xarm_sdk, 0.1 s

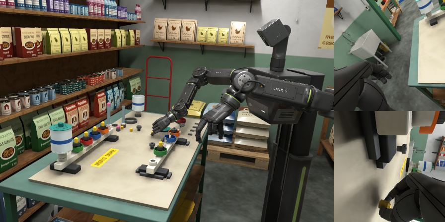R 586 -257 33, 64 -39 -67, 52 85 0, 4, tips 14 28 104, 14 51 105, 6 38 53, -9 35 47, -18 35 42. L 529 409 265, 0 0 -100, -98 -21 0, 69, tips 13 2 105, 20 -80 105, 5 -80 105, -8 -33 55, -18 -33 50. Base. Camera 874 1226 598, -23 -93 -28, -97 22 5
right.set_servo_cartesian([585.6, -257.1, 33.2, 179.8, 48.3, 148.3])
right.set_gripper_position(43)
right.move_thumb(13.7, 28.0, 103.7)
right.move_index(13.6, 51.3, 104.9)
right.move_middle(5.8, 38.1, 53.0)
right.move_ring(-8.7, 35.0, 46.9)
right.move_little(-18.4, 35.4, 42.5)
left.set_servo_cartesian([528.8, 408.9, 264.8, -179.9, -0.2, -78.1])
left.set_gripper_position(730)
left.move_thumb(13.1, 1.8, 104.5)
left.move_index(20.1, -80.1, 105.2)
left.move_middle(5.1, -79.8, 105.3)
left.move_ring(-8.0, -33.4, 55.5)
left.move_little(-17.7, -32.6, 49.9)
base.move(0.0, 0.0, 0.0)

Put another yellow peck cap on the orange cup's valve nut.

right.set_servo_cartesian([585.7, -256.9, 28.6, 180.0, 49.0, 148.9])
right.set_gripper_position(0)
right.move_thumb(15.0, 39.9, 99.7)
right.move_index(15.1, 39.3, 100.7)
right.move_middle(5.8, 37.6, 53.3)
right.move_ring(-8.9, 35.2, 46.7)
right.move_little(-18.1, 35.4, 42.4)
left.set_servo_cartesian([529.0, 409.1, 264.7, -179.8, -0.2, -78.1])
left.set_gripper_position(728)
left.move_thumb(13.1, 1.1, 104.5)
left.move_index(20.0, -79.6, 105.1)
left.move_ring(-8.1, -34.1, 54.8)
left.move_little(-17.5, -32.6, 50.0)
base.move(0.1, -0.1, 0.0)
